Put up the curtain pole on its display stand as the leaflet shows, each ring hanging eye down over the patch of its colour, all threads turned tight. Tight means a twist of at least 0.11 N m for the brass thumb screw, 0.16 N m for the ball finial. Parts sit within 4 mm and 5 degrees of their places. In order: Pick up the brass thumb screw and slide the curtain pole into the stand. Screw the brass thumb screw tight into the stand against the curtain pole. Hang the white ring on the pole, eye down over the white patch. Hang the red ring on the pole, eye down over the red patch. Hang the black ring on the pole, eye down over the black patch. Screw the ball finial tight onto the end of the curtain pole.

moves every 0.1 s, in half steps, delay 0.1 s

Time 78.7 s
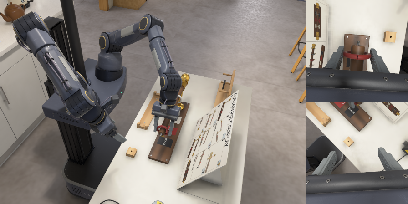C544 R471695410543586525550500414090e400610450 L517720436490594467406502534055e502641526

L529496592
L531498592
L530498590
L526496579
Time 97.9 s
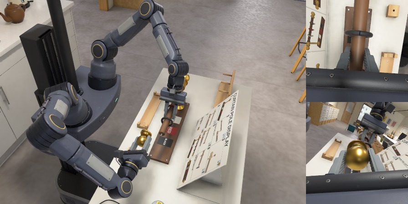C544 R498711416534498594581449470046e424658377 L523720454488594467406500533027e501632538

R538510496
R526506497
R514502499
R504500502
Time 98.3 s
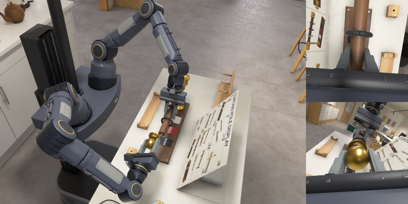C544 R505713415534498594581449470046e428662377 L523720454488594467406500533027e501632538

hold
hold
R500498502
hold
R502502504
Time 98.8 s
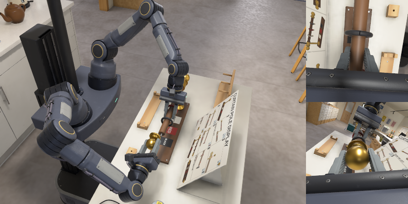C544 R505713415534498594581449470046e428663377 L523720454488594467406500533027e501632538

R508506506
R516512509
R521516511
R519516515
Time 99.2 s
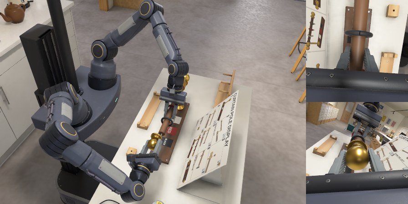C544 R508716416534498594581449470046e431665377 L523720454488594467406500533027e501632538

R517512517
R511504517e516502505
R505500516
R503496516
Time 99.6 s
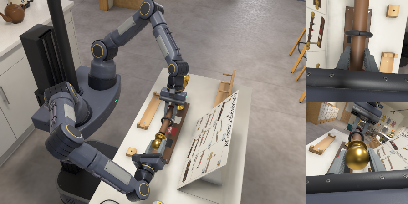C544 R511717419534498594581449470046e434666377 L523720454488594467406500533027e501632538

R503498514
R501498510
R500498508
hold
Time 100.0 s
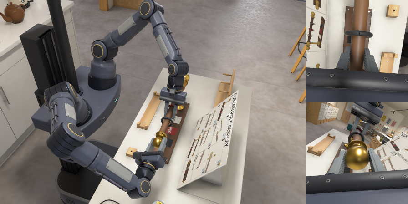C544 R512717421534498594581449470046e434666378 L523720454488594467406500533027e501632538

hold
hold
R498498502507500520507
R500498502516498547500
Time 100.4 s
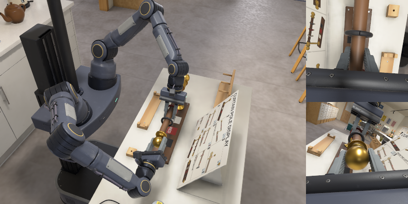C544 R512717421534498594585459468046e434666378 L523720454488594467406500534027e501632538

R500498504526498573500
R500498504533498594500
R498498502537496602500
R498496502539496606500
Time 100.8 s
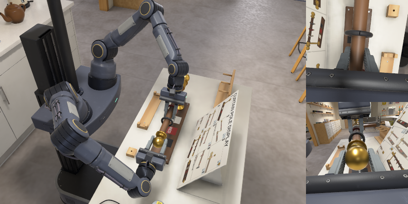C544 R512717421534497594590530469047e438663380 L523720454488594467406500533027e501632538

R500498502537496606500e527486519
R500498504539496608500
R500498504539498604500
R500498504539498606500
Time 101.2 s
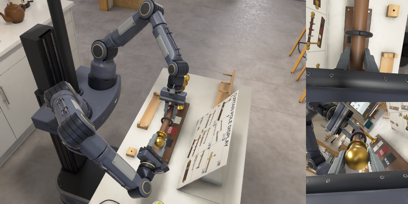C544 R512717421534497594540591489047e443660384 L523720454488594467406500533027e501632538

R498498502537496606500
R498498502539496606500
R498498502537498606500e523492517
R498498502539498608500
